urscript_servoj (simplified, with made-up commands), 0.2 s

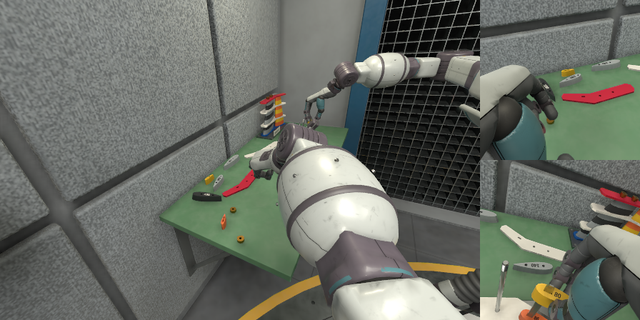R joints 121 101 -96 122 61 -67 67, 555 -586 1034, 7 14 -99, 79 -61 -3, 11, tips 21 43 153, 33 74 155, 8 73 153. L joints 103 42 -81 117 59 -56 75, 676 -49 1026, -12 -43 -89, -97 25 0, 35, tips 23 -20 140, 24 -96 141, 8 -55 92. Torso joints 457. Base. Camera 587 525 1422, 28 -83 -49, -96 -28 -8
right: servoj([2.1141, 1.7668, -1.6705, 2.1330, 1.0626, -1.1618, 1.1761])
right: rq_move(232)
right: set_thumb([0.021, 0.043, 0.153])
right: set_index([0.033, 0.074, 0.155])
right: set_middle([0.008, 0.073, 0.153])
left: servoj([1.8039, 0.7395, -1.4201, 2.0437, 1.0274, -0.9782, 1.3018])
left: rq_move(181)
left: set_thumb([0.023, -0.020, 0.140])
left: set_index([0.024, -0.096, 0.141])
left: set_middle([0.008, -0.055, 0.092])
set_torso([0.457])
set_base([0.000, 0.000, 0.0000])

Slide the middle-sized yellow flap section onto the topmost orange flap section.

right: servoj([2.0677, 1.7672, -1.7073, 2.1309, 1.0083, -1.0949, 1.2157])
right: rq_move(255)
right: set_thumb([0.025, 0.072, 0.142])
right: set_index([0.030, 0.055, 0.148])
right: set_middle([0.008, 0.061, 0.147])
set_base([0.000, 0.000, -0.0002])
